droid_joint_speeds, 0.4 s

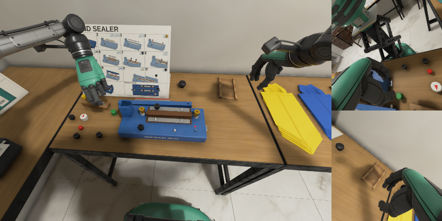R joints 121 70 -115 113 67 -56 50, 547 -275 174, 0 0 -100, 100 2 0, 31, tips 15 24 124, 23 69 125, 6 70 125, -10 40 66, -21 39 60. L joints 98 49 -97 73 121 -106 -127, 481 286 127, 0 0 -100, 89 46 0, 33, tips 15 -23 125, 23 -71 126, 7 -71 126, -10 -40 66, -21 -39 60. Torso joints 214. Base. Head 4 43. Camera 151 7 495, 61 6 -79, 8 -100 -1

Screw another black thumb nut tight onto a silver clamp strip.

[0.00, 0.00, 0.00, 0.00, 0.00, 0.00, 0.00, 0.67, 0.000, 0.000, 0.000, 0.000, 0.000, 0.000, 0.000, 0.000, 0.000, 0.000, 0.000, 0.000, 0.000, 0.000, 0.000, -0.12, 0.39, 0.09, -0.24, -0.05, 0.01, -0.09, 0.65, 0.000, 0.000, 0.000, 0.000, 0.000, 0.000, 0.000, 0.000, 0.000, 0.000, 0.000, 0.000, 0.000, 0.000, 0.000, 0.000, 0.000, 0.000, 0.000, 0.00, 0.00]
